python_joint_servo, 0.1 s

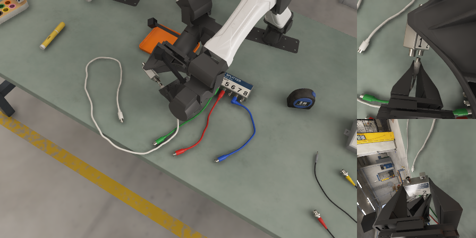R joints 60 36 92 41 150 -19, 390 -34 917, 81 -34 -49, -48 10 -87, 54. L joints 22 42 78 58 60 81, 425 23 882, -15 -48 -87, -87 48 -12, 11. Camera 907 174 1621, -48 -9 -87, -31 95 7
right.servo_j([1.053, 0.621, 1.600, 0.709, 2.620, -0.340])
right.gripper.move(0.054)
left.servo_j([0.379, 0.731, 1.357, 1.007, 1.049, 1.421])
left.gripper.move(0.011)

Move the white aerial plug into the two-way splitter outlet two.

right.gripper.move(0.044)
left.servo_j([0.386, 0.731, 1.357, 1.007, 1.049, 1.421])
left.gripper.move(0.001)
